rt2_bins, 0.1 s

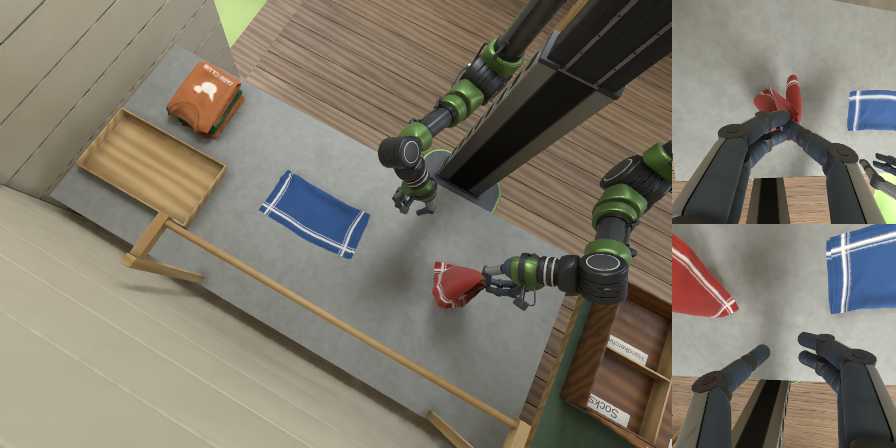R 493 -232 227, 10 16 -98, 2 -99 -16, 30, tips 0 -24 146, 12 23 146, -12 23 147. L 609 12 333, 23 -10 -97, -2 -99 10, 0, tips 0 7 144, 12 -3 146, -12 -2 146. Base. Camera 868 -321 1157, -23 -8 -97, -50 87 5

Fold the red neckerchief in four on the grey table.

0 127 131 125 127 129 128 194 128 128 128 128 128 128 128 128 128 128 136 120 126 129 128 255 128 128 128 128 128 128 128 128 128 128 128 128
